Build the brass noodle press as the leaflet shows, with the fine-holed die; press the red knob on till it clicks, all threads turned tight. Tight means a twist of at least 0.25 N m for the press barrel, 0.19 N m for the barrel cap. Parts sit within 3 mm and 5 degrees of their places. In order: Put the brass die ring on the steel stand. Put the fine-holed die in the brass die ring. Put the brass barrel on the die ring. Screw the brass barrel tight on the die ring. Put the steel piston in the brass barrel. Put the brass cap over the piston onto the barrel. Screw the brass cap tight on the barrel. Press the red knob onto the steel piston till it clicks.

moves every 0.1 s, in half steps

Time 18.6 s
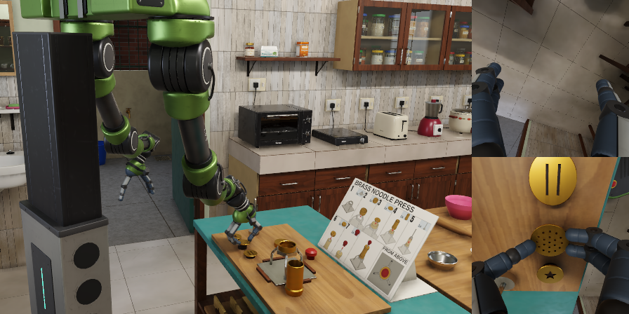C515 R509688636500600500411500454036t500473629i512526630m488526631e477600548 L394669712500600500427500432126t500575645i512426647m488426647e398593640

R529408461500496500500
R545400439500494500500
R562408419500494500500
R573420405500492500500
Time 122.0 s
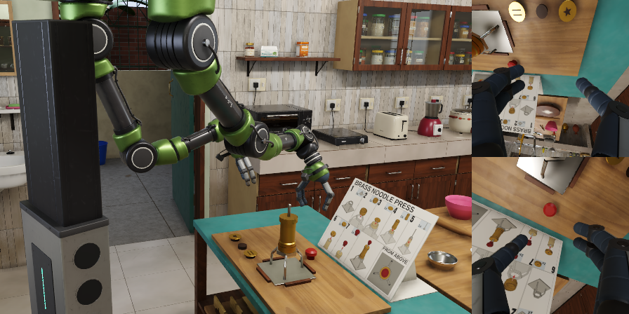C515 R568642618500600500419500559063t500459645i512540646m488540646e506571558 L511630653534594499476509597072t500545645i512456647m488456647e421595597

hold
R502498497
hold
hold
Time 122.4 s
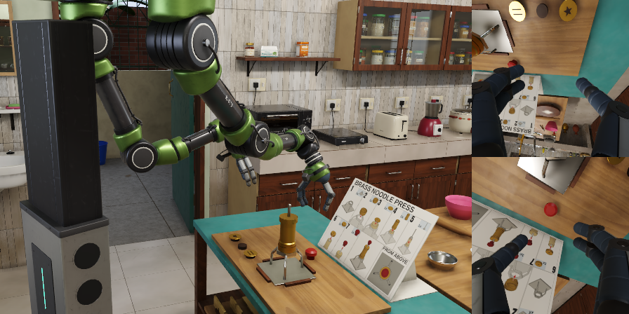C515 R569642618500600500419500559063t500459645i512540646m488540646e506571558 L511630653534594499476509597072t500545645i512456647m488456647e421595597

hold
R497498498
R497504498e500504503 L498504499e505504504
R497516498e500514503 L498516499e505516504
R497532498e502530504 L498532499e503532502
R498546499e502540504 L498546499e503544502
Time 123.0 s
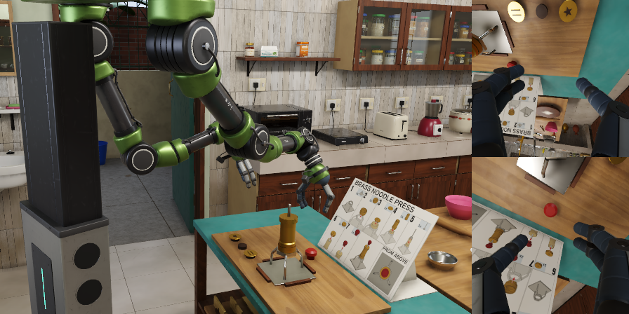C515 R569644618500600500419500559063t500459645i512540646m488540646e506574558 L511633653534594499476509597072t500545645i512456647m488456647e421597597

R498560499e504546505 L498560499e502552501
R500564497e504548505 L498564499e502554501
R498560496e504548505 L498560499e502554501
R498552496e502548504 L497554498e503552502
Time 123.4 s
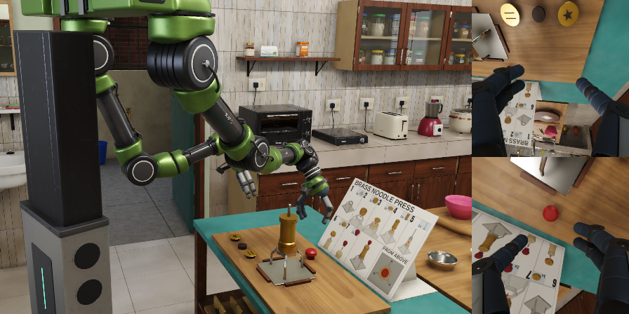C515 R569654618500600500419500559063t500459645i512540646m488540646e506582558 L511642653534594499476509597072t500545645i512456647m488456647e421607597

R497548498e502548504 L497552498e503550502
R497548498e502548504 L498550496e504550501
R498552499e502546504 L500552497e504550501
R498552499e502548504 L498552499e504552501
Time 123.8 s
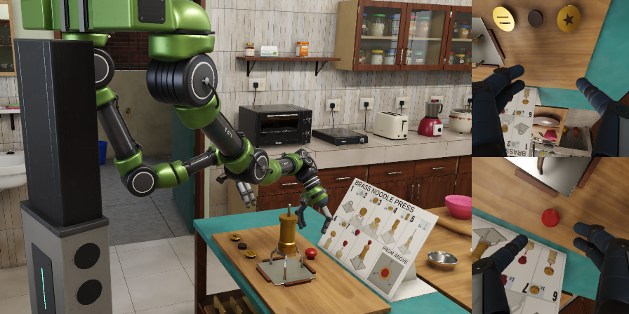C515 R569664618500600500419500559063t500459645i512540646m488540646e506592558 L511653653534594499476509597072t500545645i512456647m488456647e421616597

R500552497e502550504 L498552499e503552502
R500550497e502550504 L498552499e503552502
R498548496e502550501 L498548499e505552504
R497538498e502552501 L498538499e506550502
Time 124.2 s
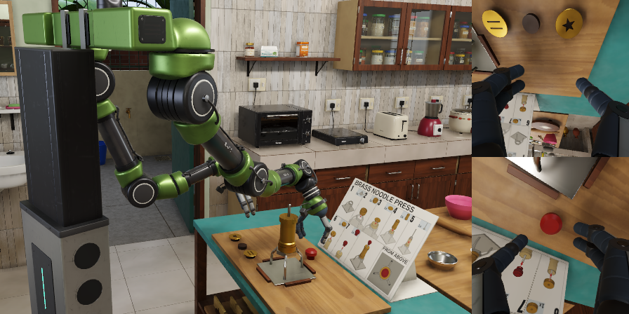C515 R569673618500600500419500559063t500459645i512540646m488540646e506601558 L511662653534594499476509597072t500545645i512456647m488456647e421625597

R497524498e502536501 L498524499e508536503
R498510499
hold
hold
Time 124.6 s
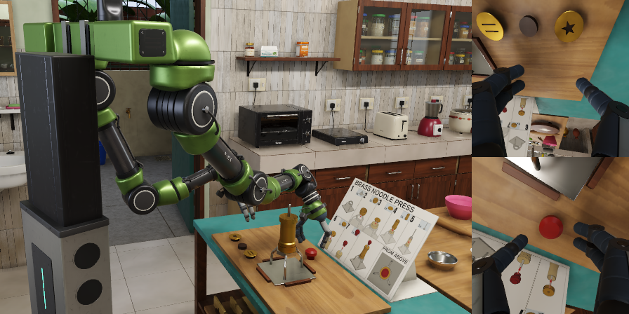C515 R569676618500600500419500559063t500459645i512540646m488540646e506606558 L511665653534594499476509597072t500545645i512456647m488456647e422630597

hold
R498512499t500504500i500496500m500496500
R498526499501498498500t500505500i500495500m500495500
R497538500t500505500
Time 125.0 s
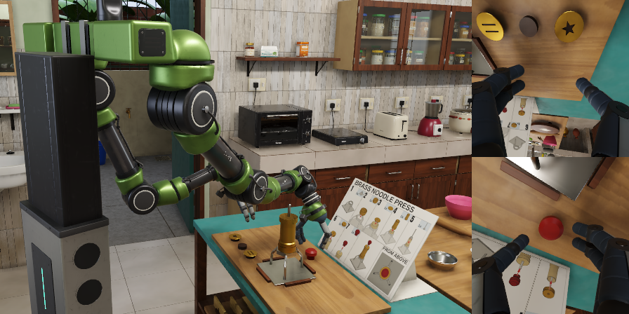C515 R569678618500600500419500558058t500462645i512537646m488537646e506605558 L511665653534594499476509597072t500545645i512456647m488456647e421630597

R497542500t500505500i500495500m500495500
R498536499t500505500i500495500m500495500
R498526499t500505500i500495500
R498514496t500505500i500495500m500496500
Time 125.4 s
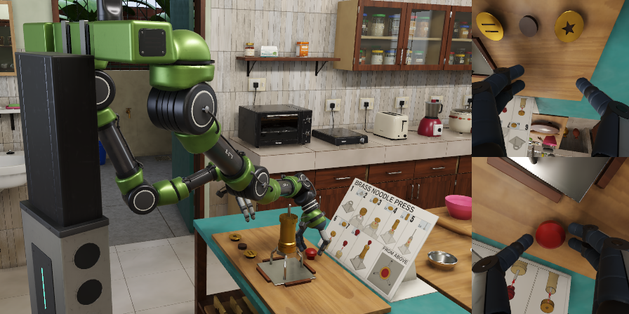C515 R569685619500600500418500558047t500468645i512532646m488532646e507603560 L511665653534594499476509597072t500545645i512456647m488456647e421630597

R498506496t500504500i500495500m500496500
Rt500504500i500495500m500496500
R498498499t500504500i500495500m500496500
Rt500504500i500496500m500496500
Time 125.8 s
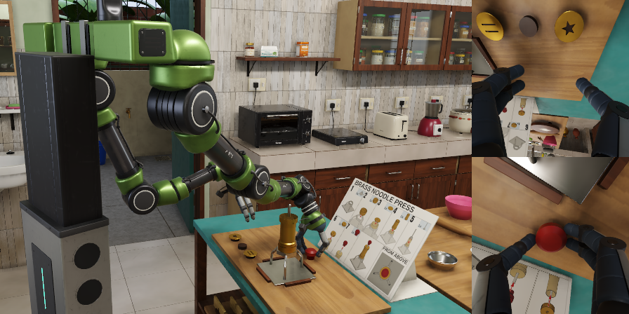C515 R569686618500600500418500558038t500472645i512527646m488528646e508603561 L511665653534594499476509597072t500545645i512456647m488456647e421630597

Rt500499500i500501500m500496500
Rt500501500i500499500m500501500
Rt500507498i500495498m500497499
Rt500514496i500490497m500492498
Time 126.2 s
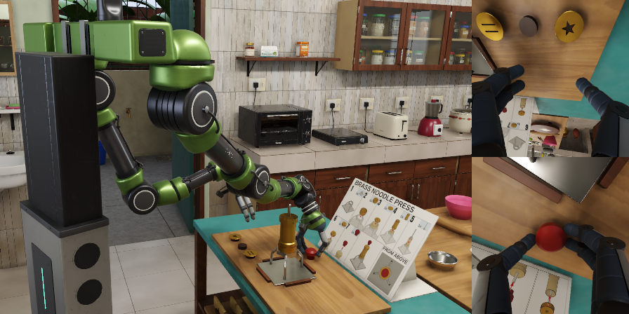C515 R569686619500600500418500558037t500472645i512527647m488527646e508602561 L511665653534594499476509597072t500545645i512456647m488456647e421630597

Rt500517495i500487497m500488497
R498490496t500515495i500487497
R498478496m500488497
R498452496500498500500i500486496
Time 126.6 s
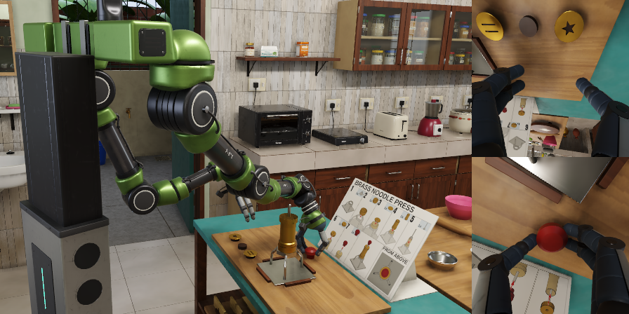C515 R569685619500600500418500558034t500475645i512526646m488526646e507603560 L511665653534594499476509597072t500545645i512456647m488456647e421630597

R495422496500496500500
R494394495500492500500
R490372493500486500500
R487360488500482500500
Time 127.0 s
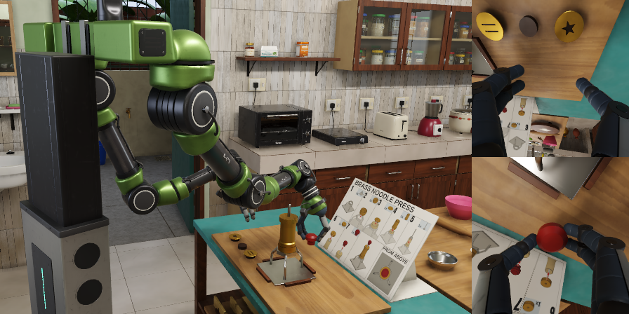C515 R569669618501600501416500554034t500475645i512526646m488526646e504609556 L511665653534594499476509597072t500545645i512456647m488456647e421630597

R483354482498478499500
R477356478497472500500
R470358473497466500500
R460364463499458502500
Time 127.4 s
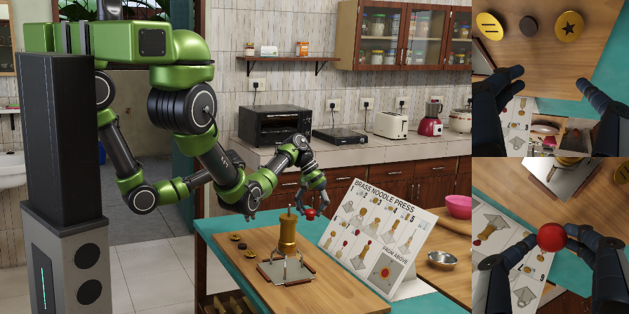C515 R565644615501600500409501541034t500475645i512526646m488526646e502612553 L511665653534594499476509597072t500545645i512456647m488456647e421630597

R451370451499450502500
R437386438500438500500
R422406424500424500500
R418434419498416499500
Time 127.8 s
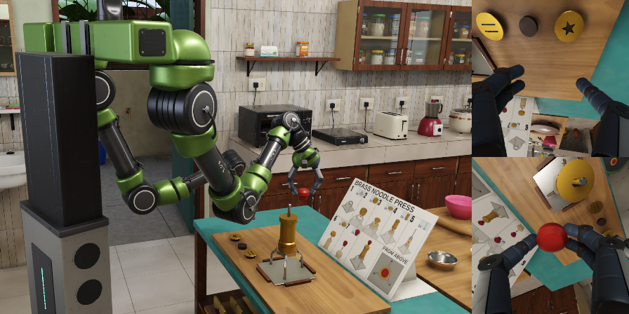C515 R557626607501600501401501513034t500475645i512526646m488526646e498618547 L511665653534594499476509597072t500545645i512456647m488456647e422630597

R421462422497416500500
R437486438497426500500
R458500459499444502500
R478504479499464502500
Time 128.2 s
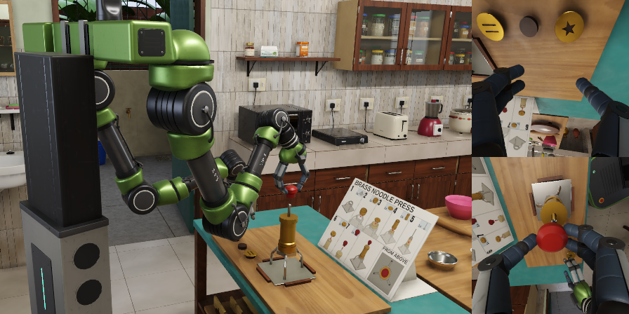C515 R545620595501600500406501467034t500475644i512526646m488526646e492625538 L511665653534594499476509597072t500545645i512456647m488456647e422630597

R490502490
R495500496
hold
hold
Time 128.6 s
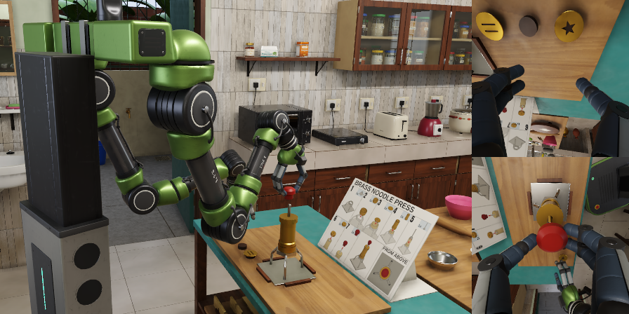C515 R543620594500600500410500456034t500475644i512526646m488526646e491626536 L511665653534594499476509597072t500545645i512456647m488456647e422630597

hold
hold
R498500499
hold
R497500500
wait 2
R498498499
hold
R500500497t500521492i500480494m500481494
R501504498502500501500t500527489i500475492m500477492
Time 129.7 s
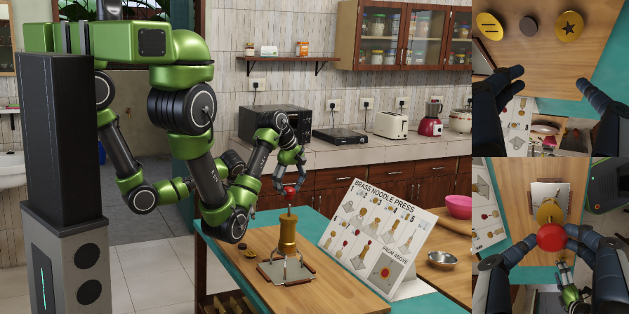C515 R543620594500600500410500456033t500476644i512526646m488526646e491626536 L511665653534594499476509597072t500545645i512456647m488456647e422630597

R502508497t500527488i500475491m500476491
R504510498503500502500
R504512498
R502512497
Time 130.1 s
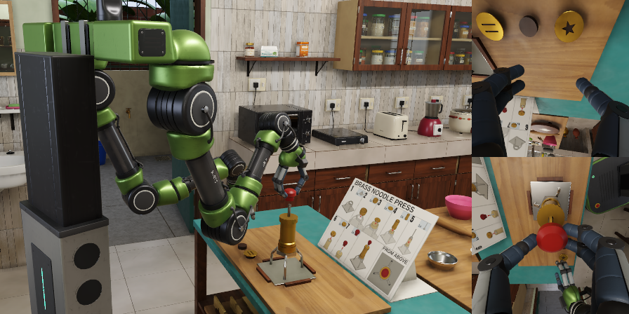C515 R544622594499600501410500456032t500476644i512525646m488525646e491626535 L511665653534594499476509597072t500545645i512456647m488456647e422630597

R501512498502500501500
R500512497
R498514499
R498514499
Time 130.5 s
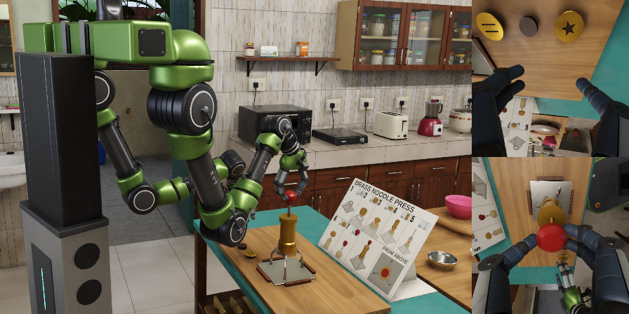C515 R544625594499600502410499456032t500476644i512525646m488525646e491627534 L511665653534594499476509597072t500545645i512456647m488456647e422630597

R498514499
R498512499
R498512499
R498512499
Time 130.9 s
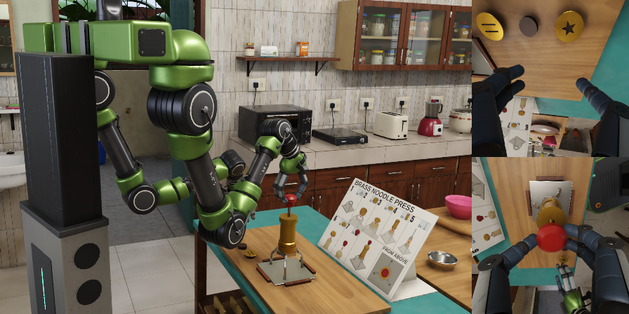C515 R544627594499600502410499456032t500476644i512525646m488525646e490627532 L511665653534594499476509597072t500545645i512456647m488456647e422630597

R498514499
R498514499
R498514499
R498516499
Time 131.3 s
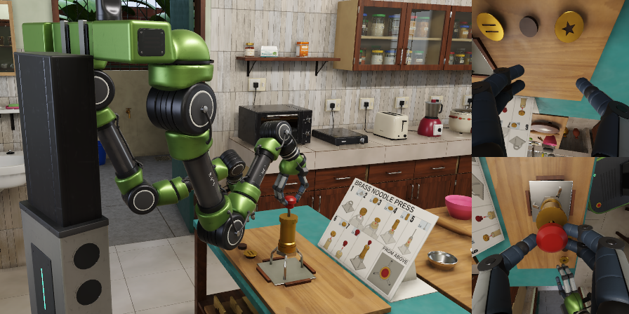C515 R544628594499600502410500456032t500476644i512525646m488525646e489628532 L511665653534594499476509597072t500545645i512456647m488456647e422629597

R498518499
R498518499
hold
R498514499t500528488m500478493
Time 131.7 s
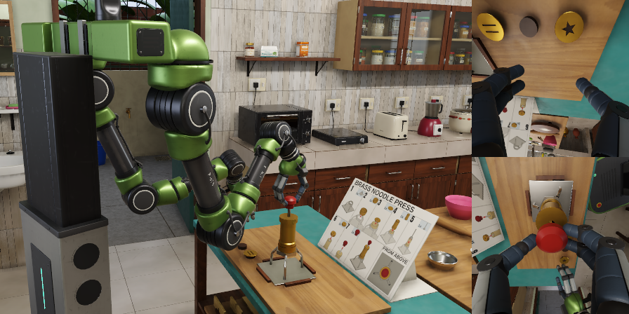C515 R544629594499600502410500456032t500476644i512525646m488525645e489628532 L511665653534594499476509597072t500545645i512456647m488456647e422629598

R498508499
R498504499
R498500499
R498496499
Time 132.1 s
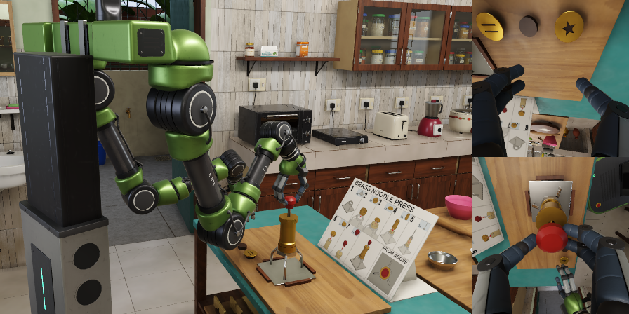C515 R544629594498600501410499456032t500476644i512525646m488525645e489628532 L511665653534594499476509597072t500545645i512456647m488456647e422630598

hold
R498496499
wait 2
Rt500515495i500488497m500488497
R498494499t500501500i500499500m500499500
R498486499t500499500i500501500m500501500
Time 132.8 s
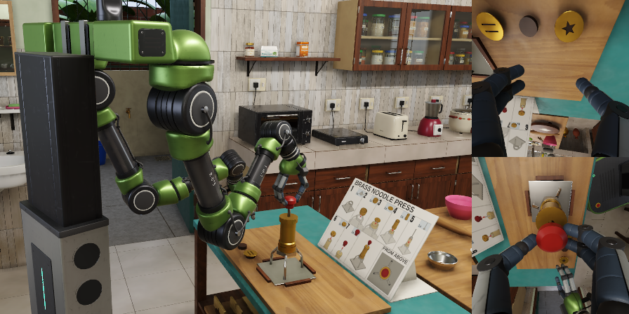C515 R544628594498600501410499456034t500475644i512526646m488526646e490628532 L511665653534594499476509597072t500545645i512456647m488456647e422630597

R497474498t500498500i500502500m500502500
R496456495501500498500t500497500i500503500m500503500
R494442488502500497500t500492500i500508500m500508500
R481430461506502492500t500488501i500512500m500511500
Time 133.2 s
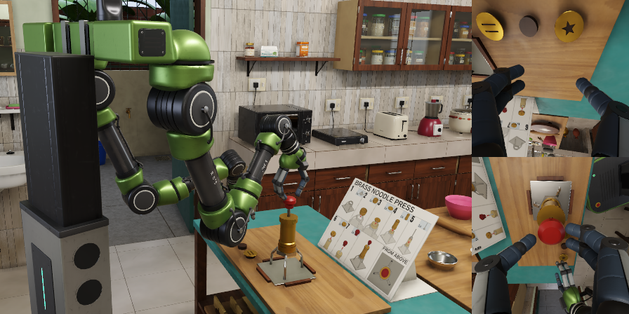C515 R544623593499600502410500456040t500472644i512529646m488529646e491626534 L511665653534594499476509597072t500545645i512456647m488456647e422630597

R467426431508502489500t500490501
R460432413510504487500t500493500m500506500
R459446415510504487500t500497500
R469464432507504488500
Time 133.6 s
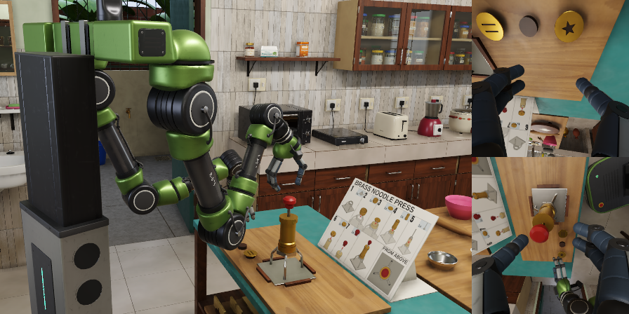C515 R539612583506600507410508458062t500460645i512539646m488539646e489628531 L511665653534594499476509597072t500545645i512456647m488456647e422630597

R477478453504504491500
R489488474
hold
R498498496500500500500
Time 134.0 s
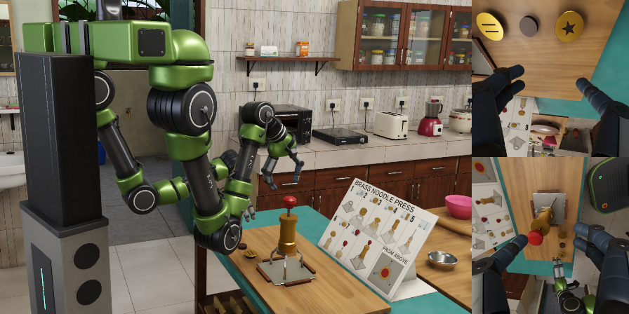C515 R536608575511599510409514460063t500460645i512540646m488539646e487629528 L511665653534594499476509597072t500545645i512456647m488456647e422630598

hold
hold
hold
hold
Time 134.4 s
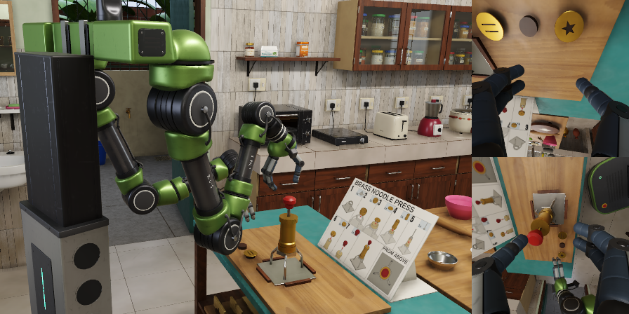C515 R536608575511599510409514460063t500460645i512540646m488539646e487630528 L511665653534594499476509597072t500545645i512456647m488456647e422630597

hold
hold
hold
hold
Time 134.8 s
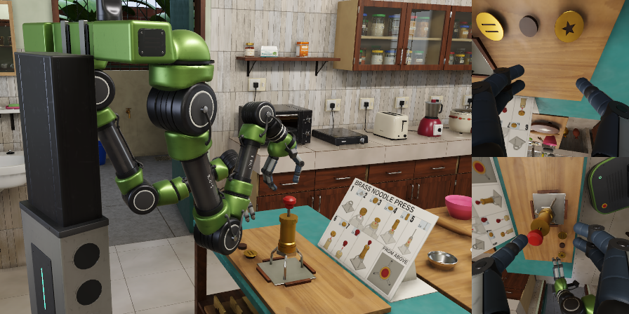C515 R536608575511599510409514460063t500460645i512540646m488539646e487630528 L511665653534594499476509597072t500545645i512456647m488456647e422630597

done
